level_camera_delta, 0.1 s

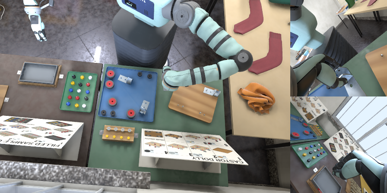R -435 846 575, 1 98 -18, 6 -18 -98, 0, tips 12 34 104, 18 42 105, 4 41 105. L 170 967 443, 0 100 0, 9 0 -100, 23, tips 12 -21 105, 18 -56 105, 3 -56 106. Base. Camera 1065, 6 94 32, 100 -6 0

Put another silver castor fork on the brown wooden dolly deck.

R500500500t500504499i500497499m500499500 L522499503501472500485t501485496i500509498m500506498
